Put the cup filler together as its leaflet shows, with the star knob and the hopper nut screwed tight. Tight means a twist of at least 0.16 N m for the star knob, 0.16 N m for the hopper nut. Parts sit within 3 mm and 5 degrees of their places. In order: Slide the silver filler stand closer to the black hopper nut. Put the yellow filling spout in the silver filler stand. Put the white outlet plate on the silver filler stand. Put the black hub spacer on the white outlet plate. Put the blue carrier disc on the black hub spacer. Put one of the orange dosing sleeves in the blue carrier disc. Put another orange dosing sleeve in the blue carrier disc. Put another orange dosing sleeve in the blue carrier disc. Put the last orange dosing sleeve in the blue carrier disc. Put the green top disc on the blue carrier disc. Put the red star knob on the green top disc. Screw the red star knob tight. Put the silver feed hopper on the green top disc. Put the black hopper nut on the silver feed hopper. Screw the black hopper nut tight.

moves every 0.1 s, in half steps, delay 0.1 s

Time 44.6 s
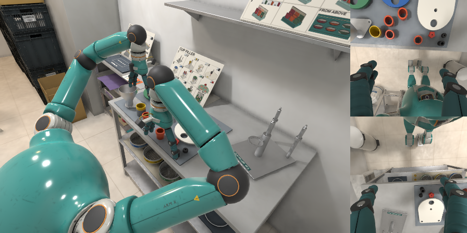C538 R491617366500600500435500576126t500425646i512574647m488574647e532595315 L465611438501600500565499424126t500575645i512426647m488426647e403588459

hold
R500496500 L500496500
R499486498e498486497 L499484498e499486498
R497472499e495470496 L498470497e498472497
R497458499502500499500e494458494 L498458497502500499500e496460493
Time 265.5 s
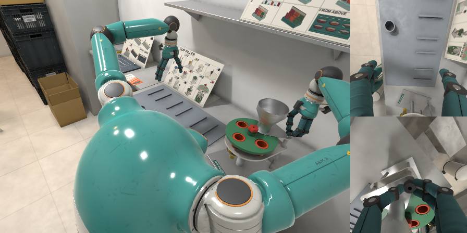C538 R619624394488599499500499400016t500484644i512517645m488516645e606577323 L497610481500600500576500565126t500575645i512426647m488426647e427562457

R500504500
R500504500500500497500
R500506500
R500508500
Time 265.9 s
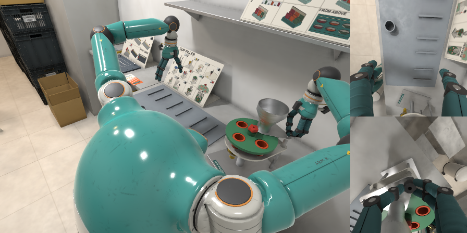C538 R619624394491600499499499400016t500484644i512517645m488516645e606577323 L497610481500600500576500565126t500575645i512426647m488426647e427562457

R500510500
hold
Rt500521490i500483493m500483493
Rt500524488i500480492m500480492
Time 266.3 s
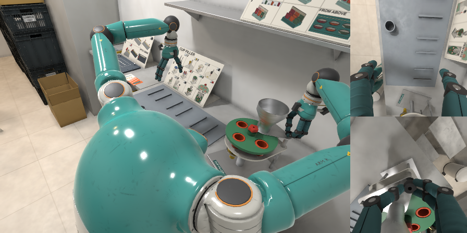C538 R619625394491600499499499400016t500484644i512517645m488516645e606578323 L496610480500600500576500565126t500575645i512426647m488426647e426562457

Rt500527485i500478490m500478490
R501504499500504500500t500528484i500477490m500477489
R501504499500522500500
R501504499499542499500
R503504497499554499500
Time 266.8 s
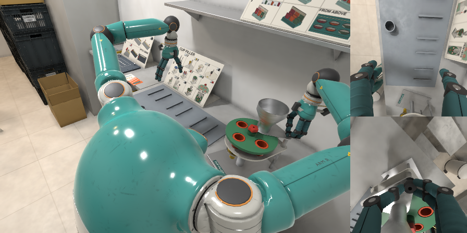C538 R619625394491600500484499401015t500484644i512517645m488516645e607578322 L497610480500600500576500565126t500575645i512426647m488426647e427562457

R503504497500556500500
R503504497500556500500
R503504497500556500500
R503504497500556500500
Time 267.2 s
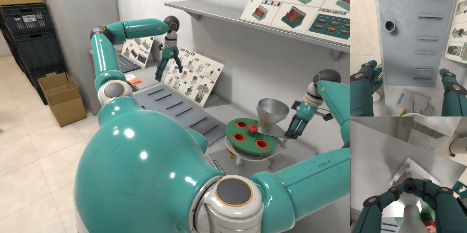C538 R619625394492600504446499416015t500485644i512517645m488516645e607577320 L496610480500600500576500565126t500575645i512426647m488426647e427562457

R502504496500552500500
R502504496500534500500
R501504499
hold
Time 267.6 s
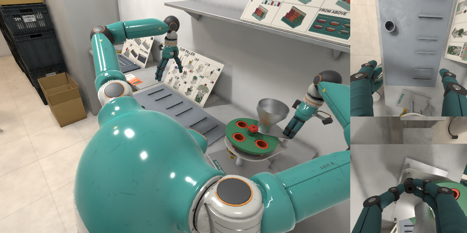C538 R619625394493600506427499432015t500484644i512517645m488516645e608577318 L497610481500600500576500565126t500575645i512426647m488426647e427562457

hold
Rt500515494i500488496m500488496
Rt500501500i500499500m500499500
Rt500499500i500501500m500501500
Rt500497500i500502500m500502500
Ri500503500m500503500
hold
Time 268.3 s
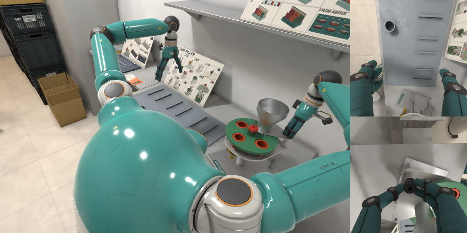C538 R619626394493600506427499432021t500481645i512519645m488519646e608577318 L497610480500600500576500565126t500575645i512426647m488426647e427562457

Rt500499500
hold
Ri500499500
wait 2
R492502488504486504500
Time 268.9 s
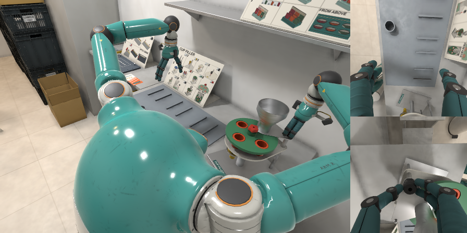C538 R619626394493600506427499432023t500480645i512520646m488521646e608577318 L497610480500600500576500565126t500575645i512426647m488426647e426562456

R487502477510474507500
R507502469508468506500t500500499
R528502471503466503500
R535502500500466503500t500507498
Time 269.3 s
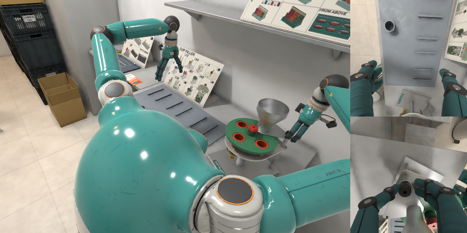C538 R621626389488599509443500418027t500476645i512520646m488521646e609579312 L497610481500600500576500565126t500575645i512426647m488426647e427562457

R530500535499468501500
R498502545500480500500t500500501i500502500m500501500
R468500533t500498501i500502501
R451500529t500497501
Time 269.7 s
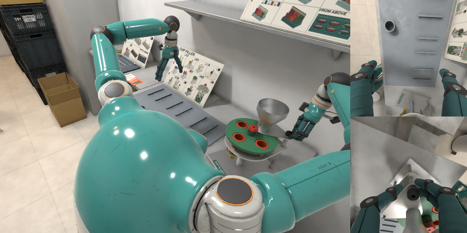C538 R621626395486599506457500410029t500479645i512521646m488528647e607579321 L497610480500600500576500565126t500575645i512426647m488426647e427562457

R451502524m500492499
R456500500
R471500469i500493498m500499500
R506500462i500497499
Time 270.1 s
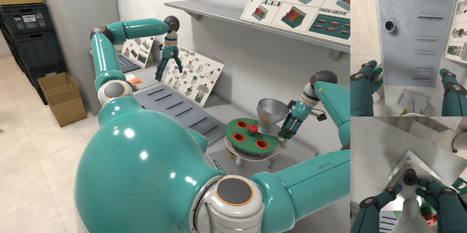C538 R613626396487599506457500410028t500477645i512524647m488521646e607579320 L496610481500600500576500565126t500575645i512426647m488426647e427562456

R535500470m500502501
R548500475i500501500
R552502473497502500500t500504499
R542502499t500507499
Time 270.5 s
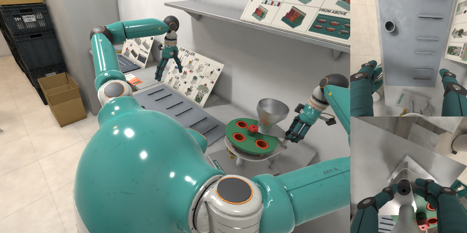C538 R620626390486599507457500410034t500472646i512522646m488523647e609579314 L496610481500600500576500565126t500575645i512426647m488426647e426562456

R526500531
R493500542t500501500
R466500534t500499500
R452500528m500496499
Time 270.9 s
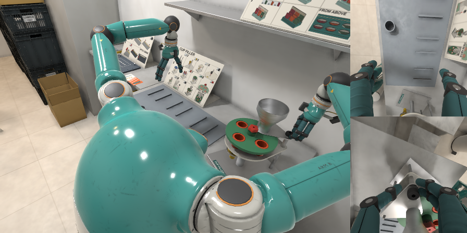C538 R621626395486599506456499410032t500477645i512523646m488529648e607580321 L497610480500600500576500565126t500575645i512426647m488426647e427562457

R451500521m500492498
R455500498
R471500469i500494500m500499500e511492457
R506500462i500497500e511492459
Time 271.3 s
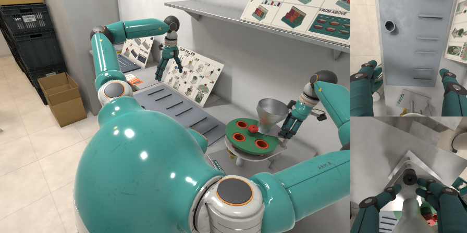C538 R613626395487599506456500410030t500476645i512524646m488522646e608579317 L496610481500600500576500565126t500575645i512426647m488426647e426562457

R535500470i500499500
R548504475
R552502473
R541502500t500507499
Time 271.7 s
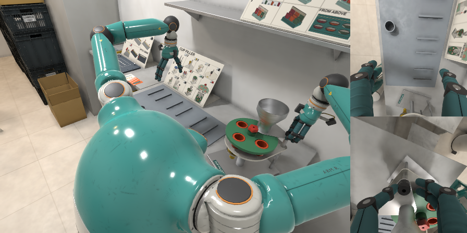C538 R621626389486599507456500410033t500473646i512522646m488523647e609579314 L497610481500600500576500565126t500575645i512426647m488426647e426562457

R526500531
R494500541t500501500
R466500534
R451500529
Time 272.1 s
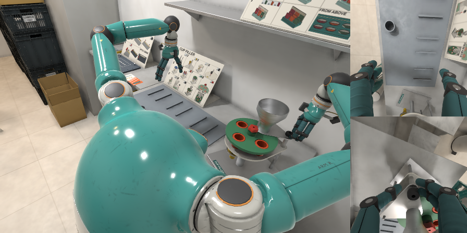C538 R621626395486599506456499410032t500477646i512522646m488529648e607579321 L497610480500600500576500565126t500575645i512426647m488426647e427562457

R450500522m500493498
R455498498m500495499
R470498471i500494499m500498500
R504500461m500500501
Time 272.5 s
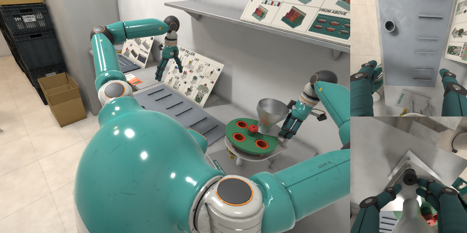C538 R613626395487599506456500410030t500476646i512524647m488522646e608579317 L496610481500600500576500565126t500575645i512426647m488426647e426562457

R531500471i500499500m500501500
R529502487
hold
Rt500506498
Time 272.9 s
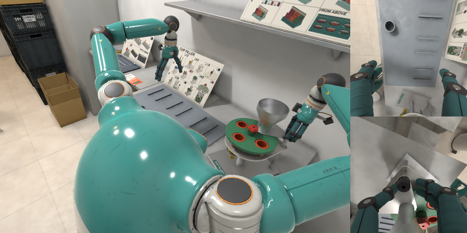C538 R617626392486599507457500410035t500471647i512523647m488523646e609579315 L496610481500600500576500565126t500575645i512426647m488426647e426562457

Rt500507498
Rt500508498
R503502494t500509498
R519502485t500510498
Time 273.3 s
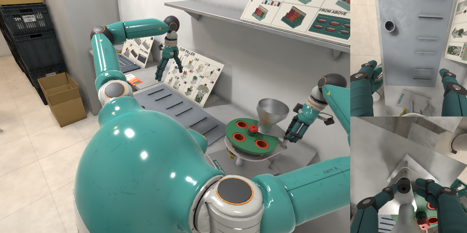C538 R617626392486599507456500410035t500471646i512523647m488523646e609579315 L497610481500600500576500565126t500575645i512426647m488426647e427562457

R536502477t500511497
R538502497t500511497
R527500529t500508498
R497500541t500498501
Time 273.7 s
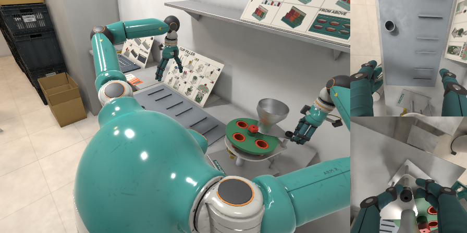C538 R624626392486599507456500410024t500482644i512523647m488523646e608579318 L497610480500600500576500565126t500575645i512426647m488426647e427562457

R468500533t500495502
R452498528m500496500
R451498524m500493499
R455500501t500498500m500494499
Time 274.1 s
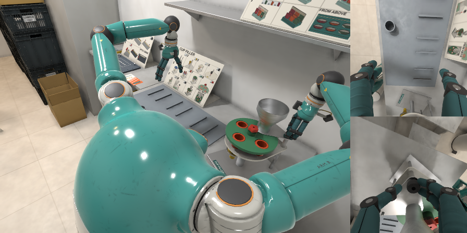C538 R618626396487599506456499410032t500477645i512528648m488525647e607579321 L497610480500600500576500565126t500575645i512426647m488426647e427562457

R468500472i500494499m500498500
R501500460
R532500470i500499500m500501500
R546500476
